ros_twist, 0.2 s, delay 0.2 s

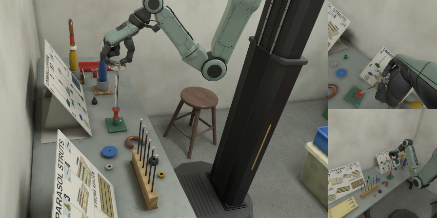R 521 -69 295, 2 -3 -100, 100 9 2, 10, tips 22 35 129, 24 75 131, 8 54 79, -13 51 70. Base. Camera 660 895 757, -29 -78 -55, -96 27 12

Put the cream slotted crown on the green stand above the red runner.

twist: {linear: {x: 0.000, y: -0.001, z: -0.024}, angular: {x: 0.00, y: 0.00, z: 0.00}}
gripper: {position: 0.000}
thumb: {thumb_x: 0.000, thumb_y: 0.000, thumb_z: 0.000}
index: {index_x: 0.000, index_y: 0.000, index_z: 0.000}
middle: {middle_x: 0.000, middle_y: 0.000, middle_z: 0.000}
ring: {ring_x: 0.000, ring_y: 0.000, ring_z: 0.000}
cmd_vel: {linear: {x: 0.000, y: 0.000}, angular: {z: 0.00}}
